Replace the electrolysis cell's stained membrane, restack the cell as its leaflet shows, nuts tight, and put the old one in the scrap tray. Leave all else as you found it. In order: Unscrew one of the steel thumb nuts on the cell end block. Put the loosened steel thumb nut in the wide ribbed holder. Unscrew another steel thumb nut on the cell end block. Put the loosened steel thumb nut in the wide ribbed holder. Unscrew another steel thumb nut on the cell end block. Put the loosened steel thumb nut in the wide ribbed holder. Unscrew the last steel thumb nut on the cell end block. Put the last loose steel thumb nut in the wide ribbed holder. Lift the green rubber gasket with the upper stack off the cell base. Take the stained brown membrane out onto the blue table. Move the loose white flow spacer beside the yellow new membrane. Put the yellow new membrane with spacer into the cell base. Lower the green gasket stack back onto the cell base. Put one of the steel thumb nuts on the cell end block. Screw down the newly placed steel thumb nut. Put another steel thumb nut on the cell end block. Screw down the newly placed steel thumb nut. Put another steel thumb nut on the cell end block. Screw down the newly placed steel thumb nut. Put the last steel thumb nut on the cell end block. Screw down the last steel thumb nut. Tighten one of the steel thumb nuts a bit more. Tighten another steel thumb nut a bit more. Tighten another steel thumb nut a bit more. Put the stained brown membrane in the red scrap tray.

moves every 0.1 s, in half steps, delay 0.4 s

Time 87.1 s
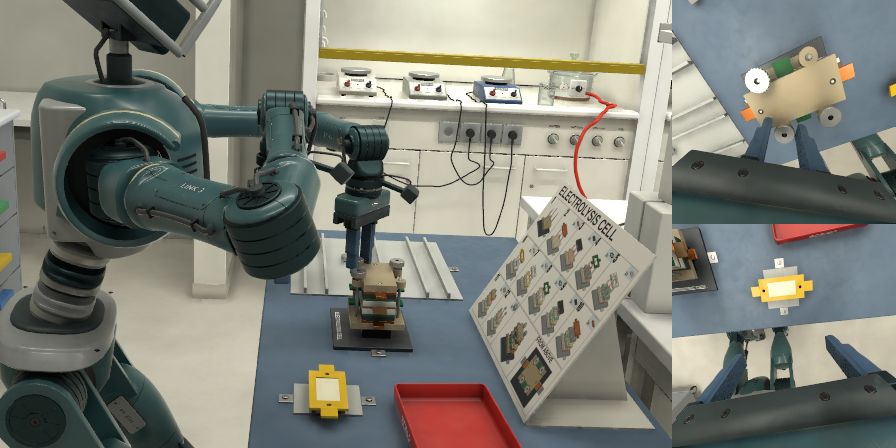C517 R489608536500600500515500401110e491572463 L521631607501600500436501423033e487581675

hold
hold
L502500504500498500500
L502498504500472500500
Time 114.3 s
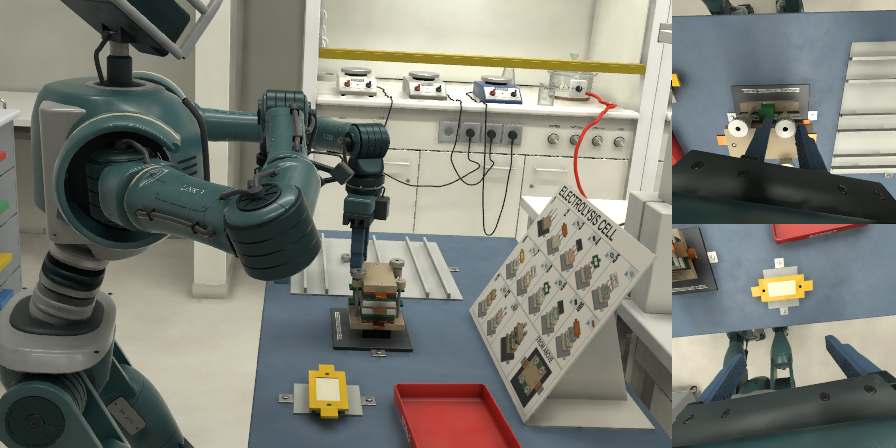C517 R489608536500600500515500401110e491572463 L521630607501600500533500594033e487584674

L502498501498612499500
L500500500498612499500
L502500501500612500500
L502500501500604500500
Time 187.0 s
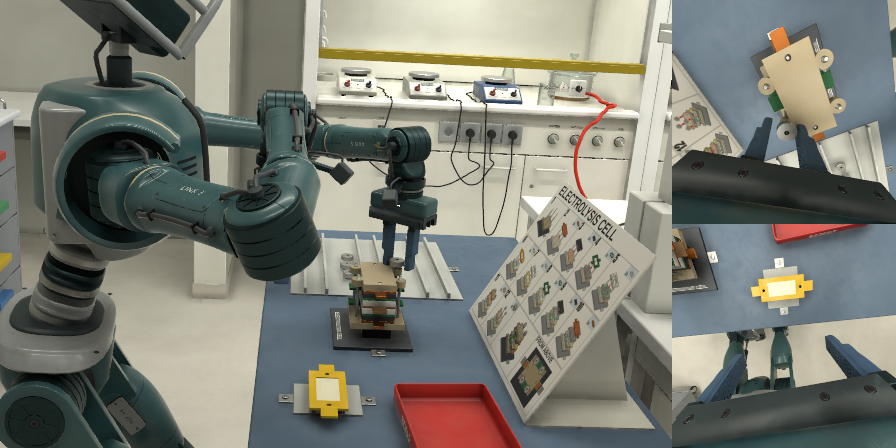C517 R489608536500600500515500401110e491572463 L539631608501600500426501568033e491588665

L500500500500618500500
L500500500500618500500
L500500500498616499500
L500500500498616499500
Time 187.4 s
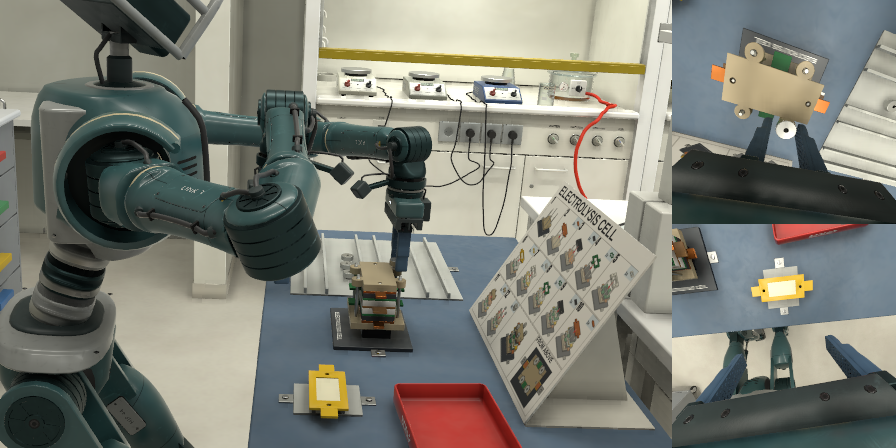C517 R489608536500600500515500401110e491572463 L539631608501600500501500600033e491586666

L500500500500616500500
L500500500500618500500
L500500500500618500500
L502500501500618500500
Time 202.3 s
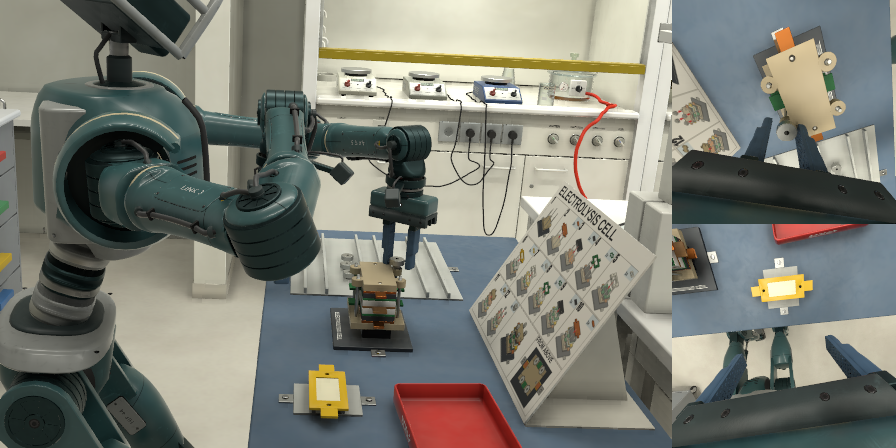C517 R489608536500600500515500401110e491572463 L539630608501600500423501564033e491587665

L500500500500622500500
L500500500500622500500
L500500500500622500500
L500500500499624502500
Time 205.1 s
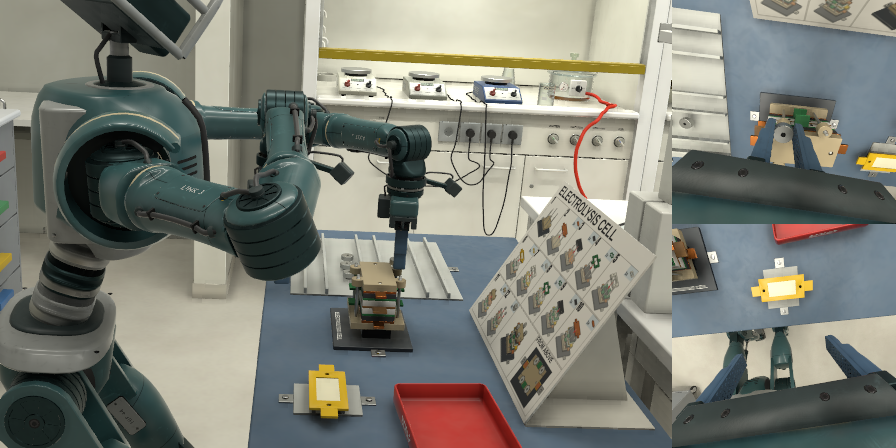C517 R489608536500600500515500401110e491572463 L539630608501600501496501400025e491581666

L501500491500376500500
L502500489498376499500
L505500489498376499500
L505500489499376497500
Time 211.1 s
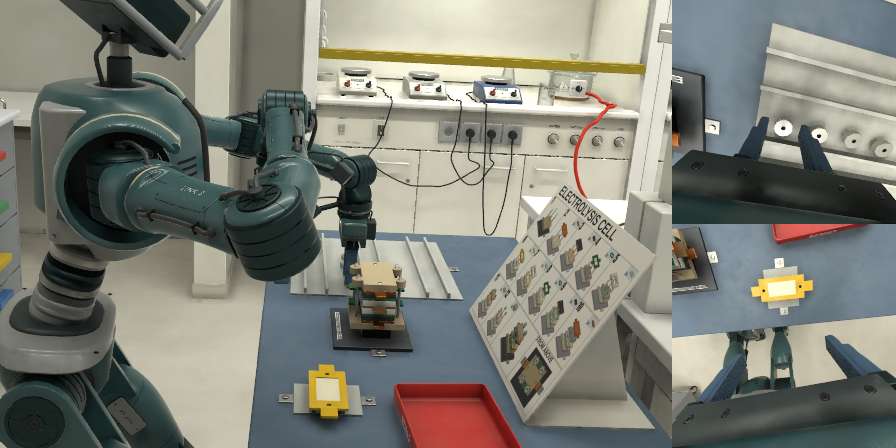C517 R489608536500600500515500401110e491572463 L519652650501600500498500600042e461594698

R500500500500500500460 L504482486500516500540
R500500500500500500460 L509460470500534500540
R500500500500500500460 L514436455500554500540
R500500500500500500460 L516424444500568500540
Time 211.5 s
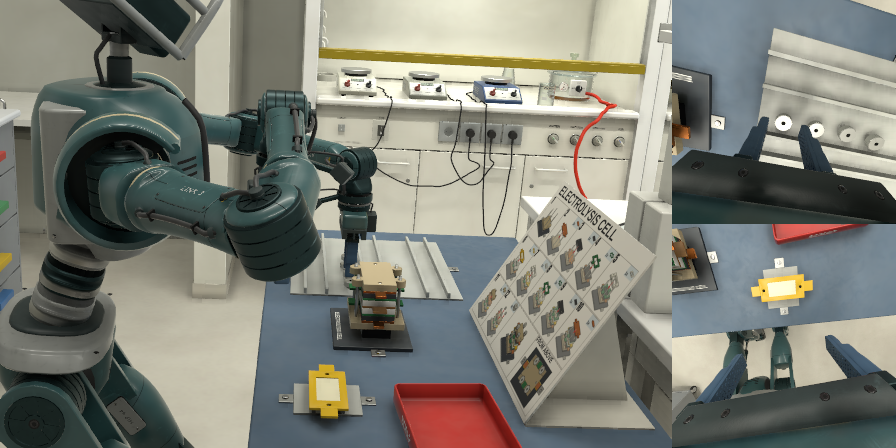C517 R489608536500600500515500401110e491572463 L519650650500600500498500600042e461593698

R500500500500500500460 L517418435498576499540
R500500500500500500464 L519422429497578501536
L519436417499580502500
L519454406500582500500
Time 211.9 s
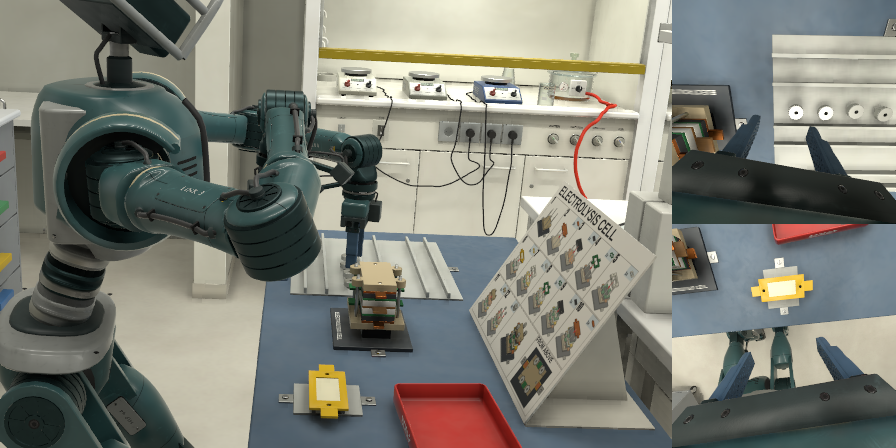C517 R489608536500600500515500401082e491572463 L521640643501600500526500597069e465590696

L519474399500580500500
L519490399500578500500
L519504399500574500500
L516516406498566499500
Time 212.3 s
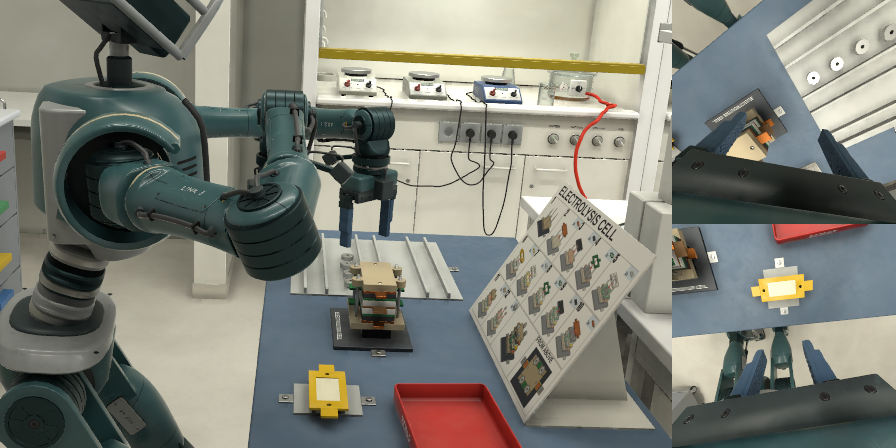C517 R489608536500600500515500401046e491572463 L525625628500600500574500567105e477584687

L510538435498546499500
L506558468498524499500
R500500500 L503564492
L501556498
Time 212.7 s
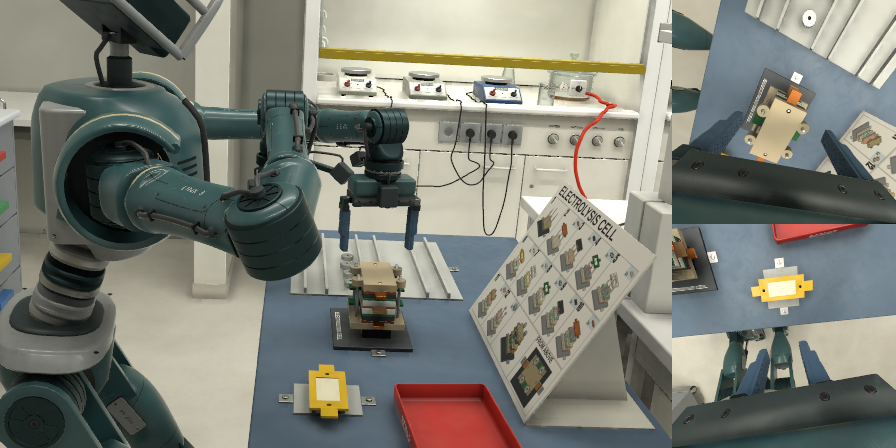C517 R489608536500600500515500401042e491572463 L529624606500600501598500518110e489582671

L500546500
L500534500
L502520501
hold
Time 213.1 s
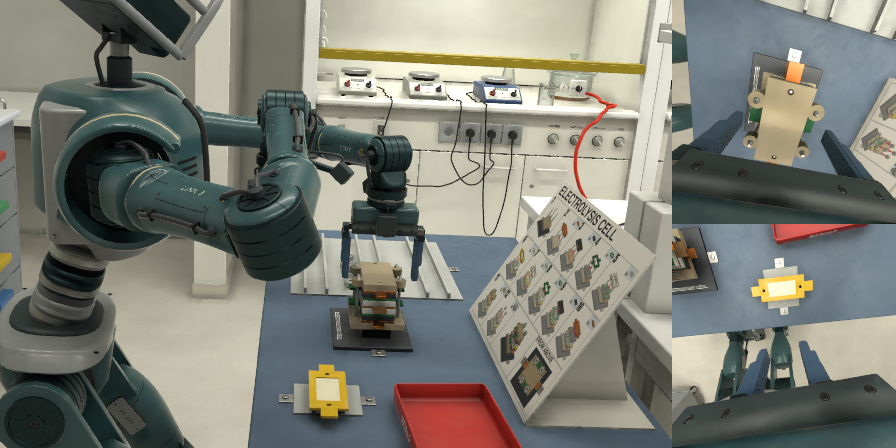C517 R489608536500600500515500401042e491572463 L530635600500600500600500502110e492587664

hold
hold
hold
hold
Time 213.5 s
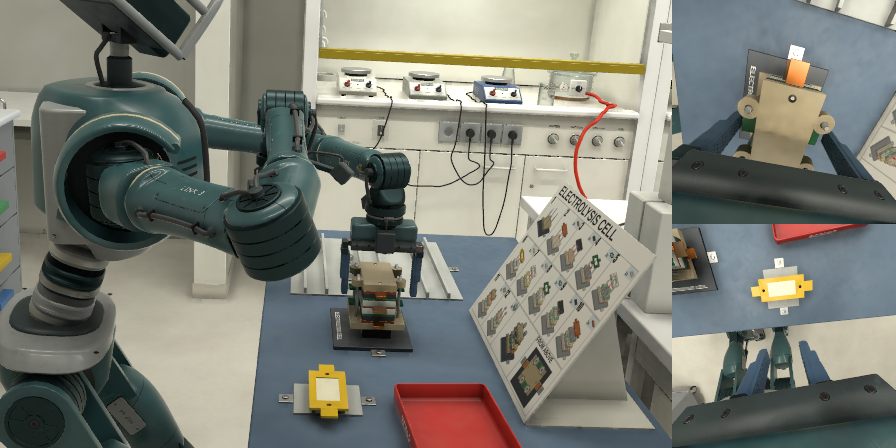C517 R489608536500600500515500401042e491572463 L530641600501600500600499502110e491590665

hold
L500500500502500501460
L500500500502500501460
L498500499500500500460
L504498500499500497460
L506498502499500497490
L507498500499500497490
L507490500499500497490
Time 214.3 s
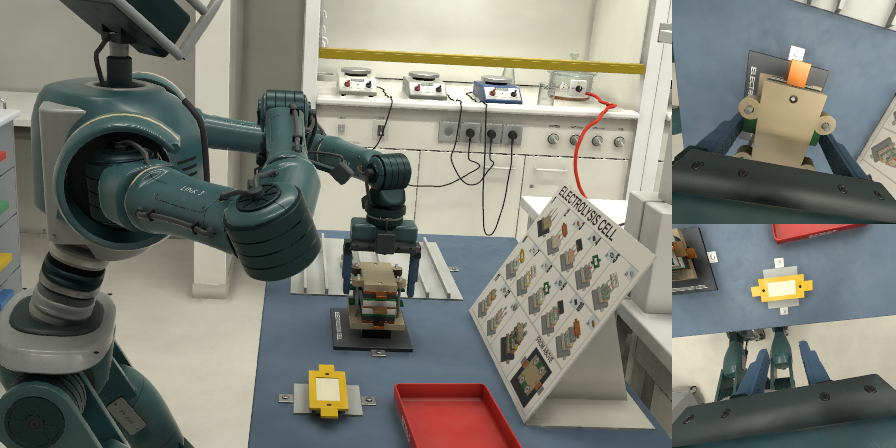C517 R489608536500600500515500401042e491572463 L529641600499600500600501502097e491590664

L507476500
R506502513500494500500 L507458500
R515506533500486500500 L506444499
R525514558500476500500 L506442502
R532518577500466500500 L506444509
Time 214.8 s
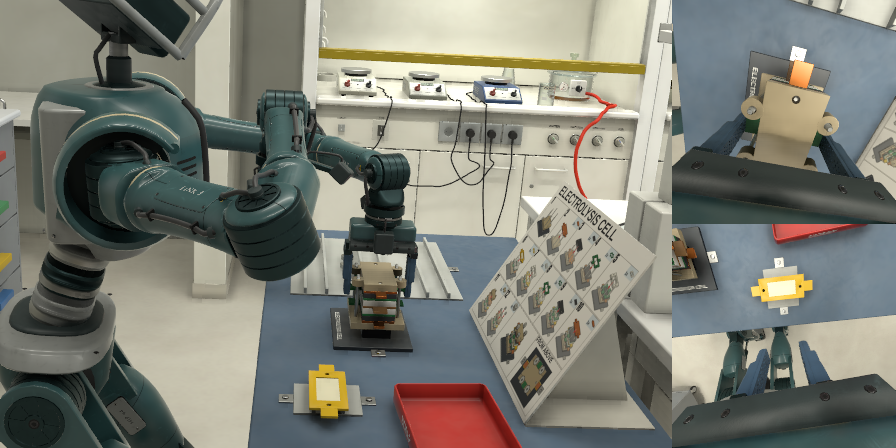C517 R489608536500600500515500401042e491572463 L529641600500600501600500502095e491590664

R537518587500462500500 L501456529
R538518590502460501500 L498472556
R537520592503460499500e545502585 L498486579
R537520592501460498500e538484583 L497494591
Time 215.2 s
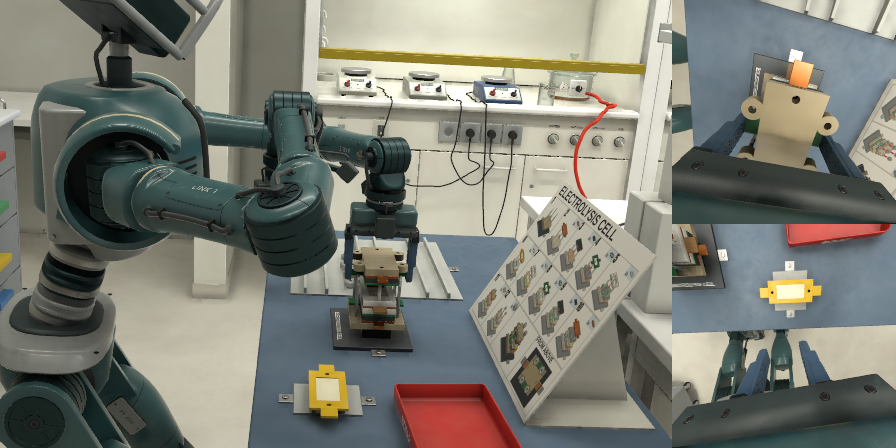C517 R492610542500600500524500403042e497573470 L530633600501600500600499502095e492586665

R540518591501462498500e531486581 L498498593
R540518591501462498500e527496585 L498498593
R540518591503460499500e521502587 L498498593
R540518591503460499500 L498496593
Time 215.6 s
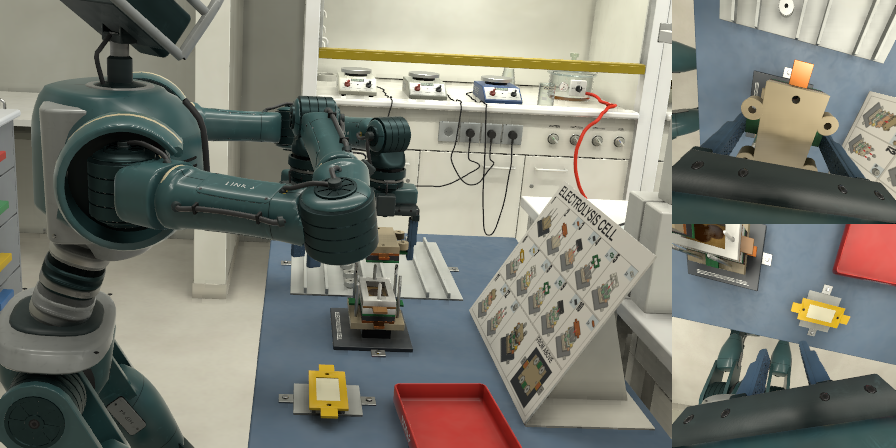C517 R500614561499600500551500414042e509575488 L530627610501600500600499502095e488583672

R538518590503460499500 L498496593
R538518593501460498500 L499496592
R538518593501460498500 L496498592
R540518591501460498500 L496498592
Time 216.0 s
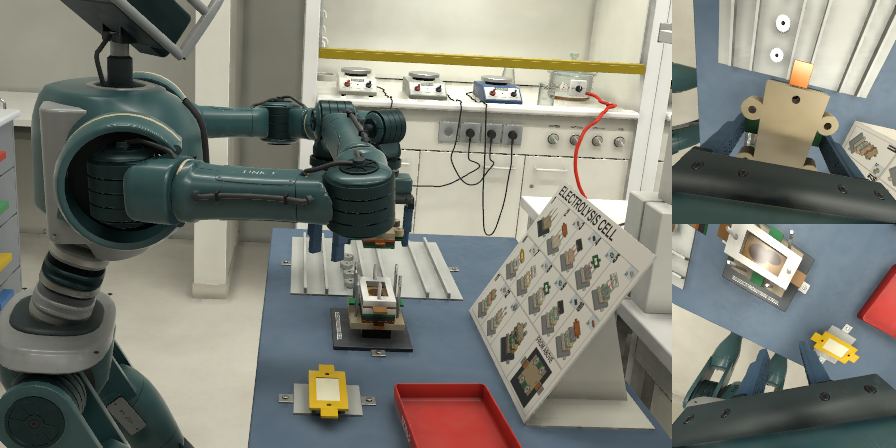C517 R508618580499600499573500431042e515573506 L529627630501600500600499501095e479583685

R540518591503460499500 L498496593
R540518591503460499500 L499496592
R540518591501460498500 L498496589
R540518591501462498500 L497496581
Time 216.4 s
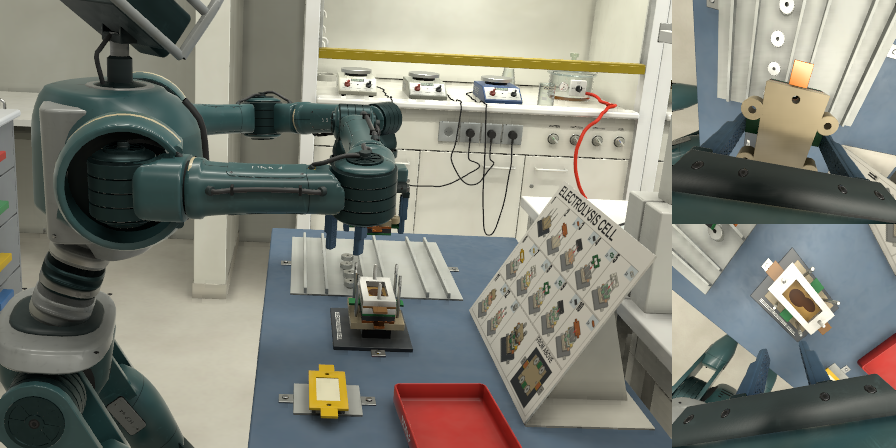C517 R515622599499600499589500454042e516575524 L529627649501600500600499501095e469583694

R537516585501464498500 L498496567498500499500
R530514569503470499500 L500496549
R522508544503480499500 L500496531
R512502519 L500496512
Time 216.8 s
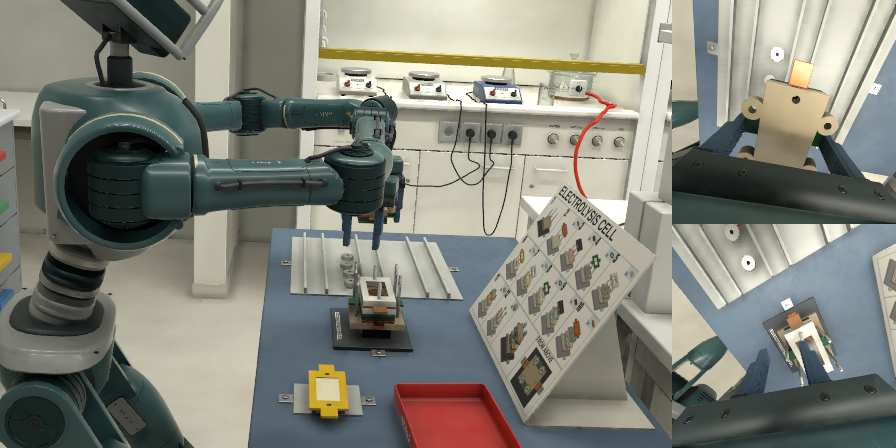C517 R523626618499600499598501482042e513577544 L529627669501600501600499501095e461582700

hold
R501498498501500498500
hold
R500500500
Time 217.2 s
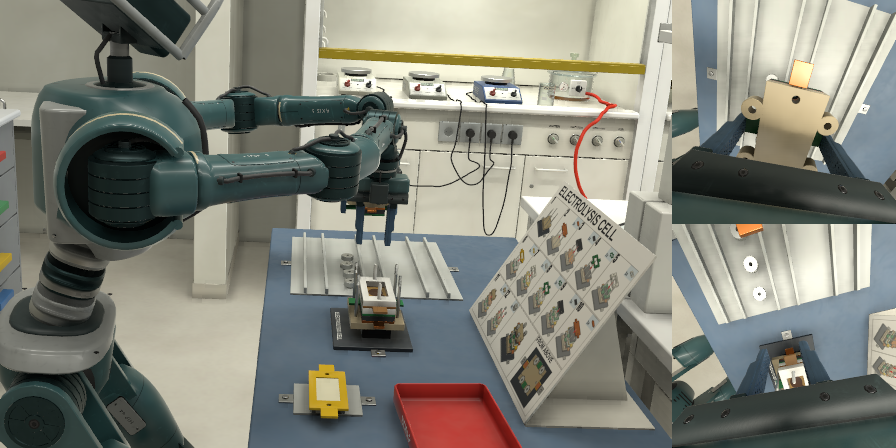C517 R529629632499600499600501503042e505577561 L529627680501600500600499501095e457582703

hold
hold
hold
hold
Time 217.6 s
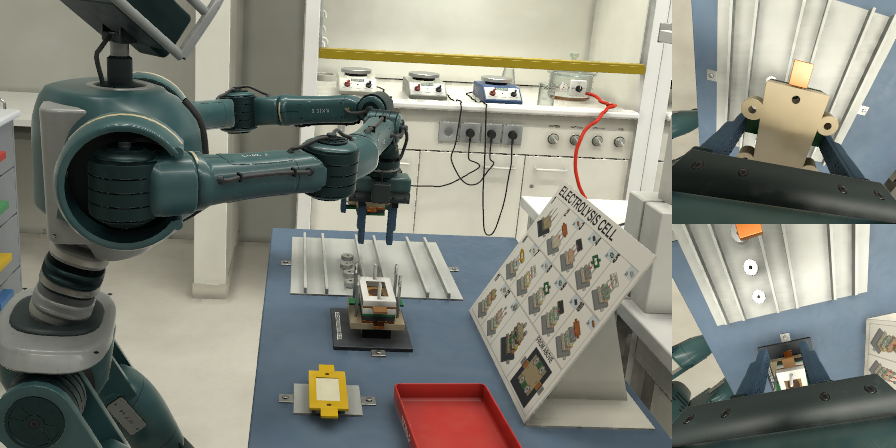C517 R530629633500600500600500504042e505577562 L529627680501600500600499501095e457582703

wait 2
R497508475e518500468 Le500490500
R498516451
R498522435 L499496497
R496530436
R497538456500502500500
R497548479
R499546494
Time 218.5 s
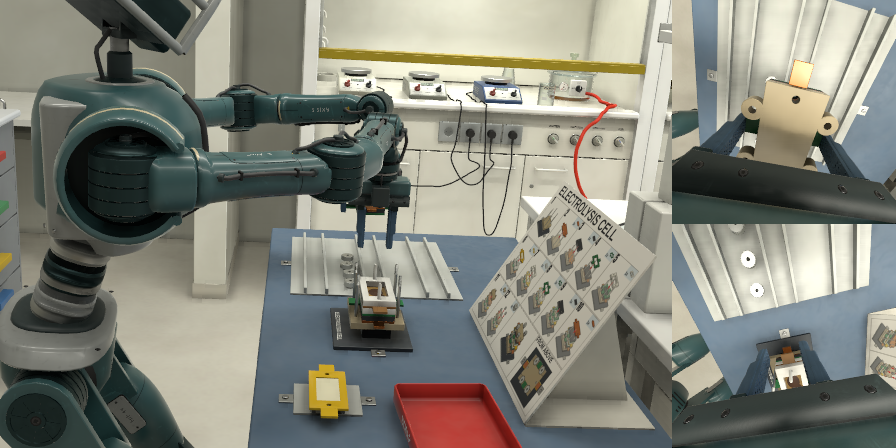C517 R529630628500600500600500504042e508577556 L529627680501600500600499501095e457581703

R500538500
R500520500
hold
hold
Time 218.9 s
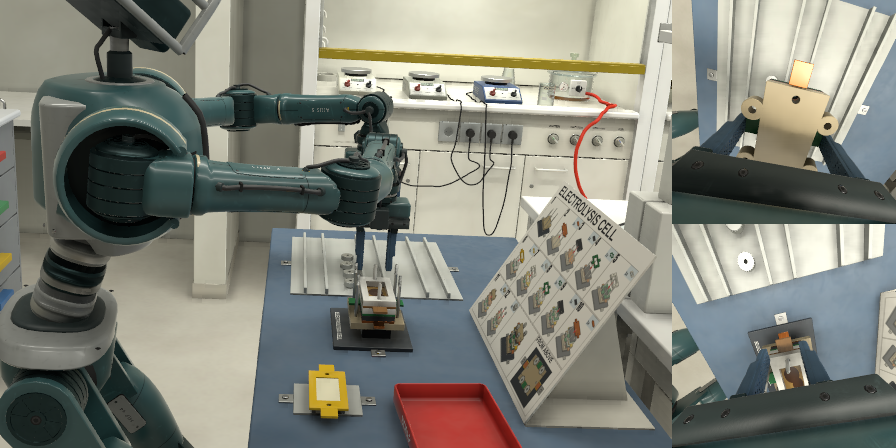C517 R529638619500600500600500503042e512583545 L529627680501600500600499501095e457581703

R500500500500500500460
R500500500500500500460
R500500500500500500462
hold
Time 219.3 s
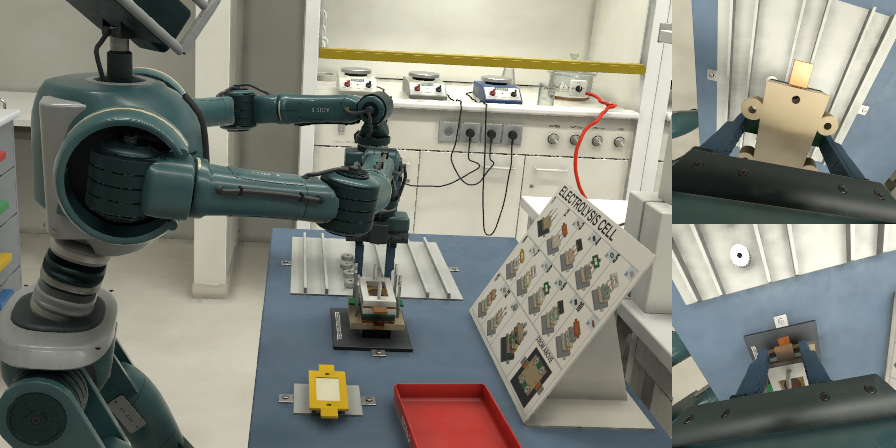C517 R529643619500600500600500503042e512586545 L529627680501600500600499501095e457581703

hold
hold
R498496499
R498482499
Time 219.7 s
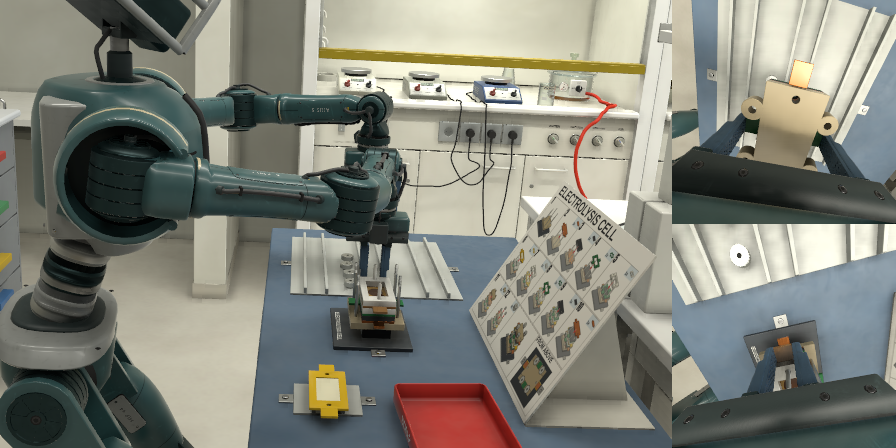C517 R529643619500600500600500503023e512586545 L529627680501600500600499501095e457581703

R500464500e503476499
R500450500e503470499
R499444497e503470499
R498442492e504472493
R497446482e507472485
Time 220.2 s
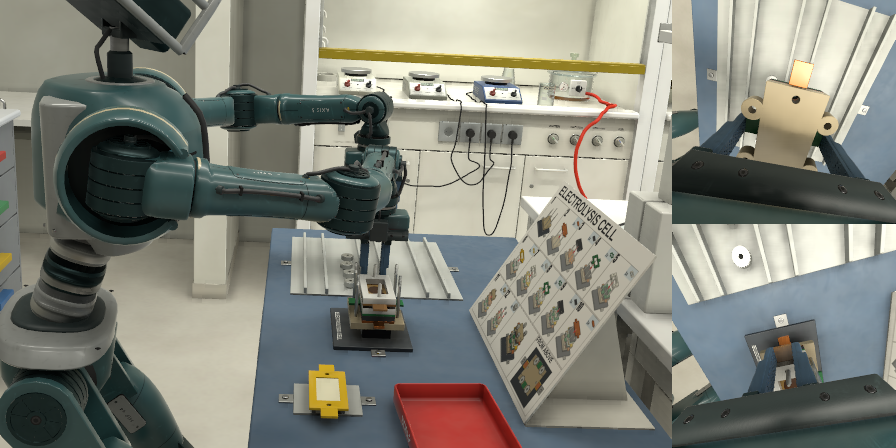C517 R529641619500600500600500503023e512585545 L529627680501600500600499501095e457581703

R494466454e514482452
R492484422
R491498402
R489500398
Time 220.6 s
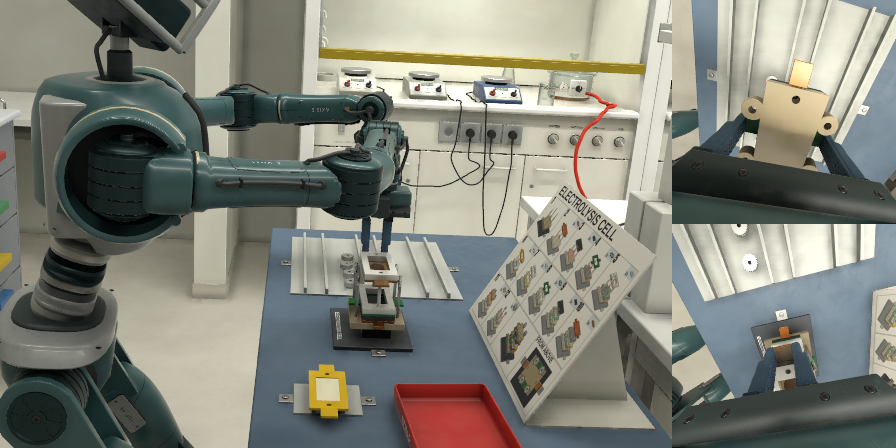C517 R529630618500600500600500503023e513579544 L529627680501600500600499501095e457581703

R487502397
R487500397
R488500395
R488500395e482500401
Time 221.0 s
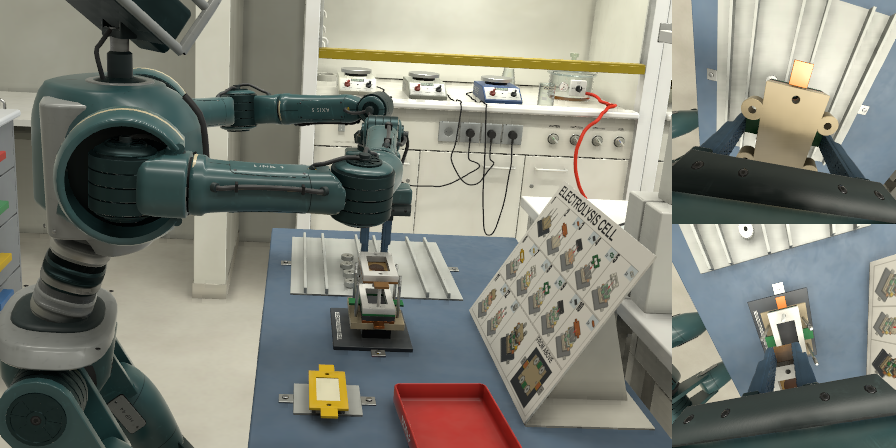C517 R527627602501600501600499503023e516577530 L529627680501600500600499501095e457581703

R487502397e476494400
R489502398 Le503498499
R489502398
R489496398
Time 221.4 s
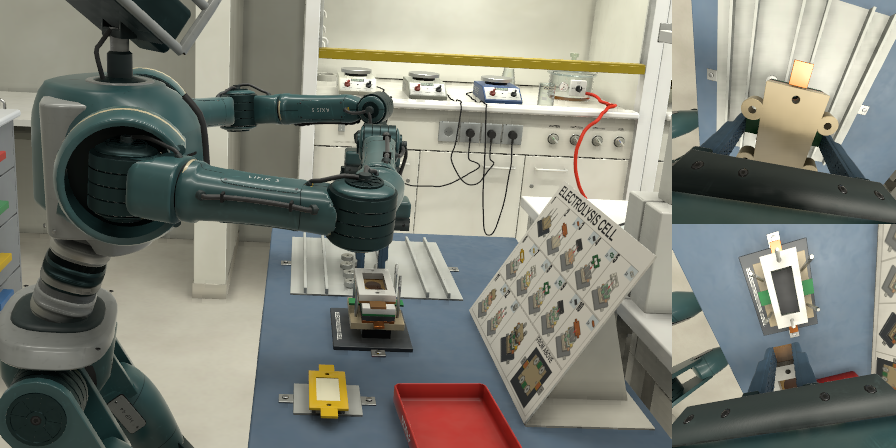C517 R525627581501600501600499503023e515579509 L529627680501600500600499501095e457581703

R487500397
R489498398
R489500398
R489500398
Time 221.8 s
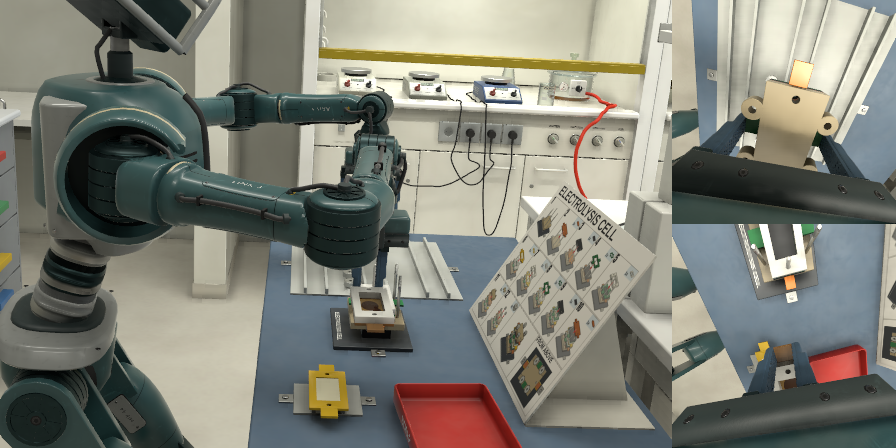C517 R523627560500600501600499503023e509577488 L529627680501600500600499501095e457581703

R490500399
R489500401
R488506403500500500500
R489514405
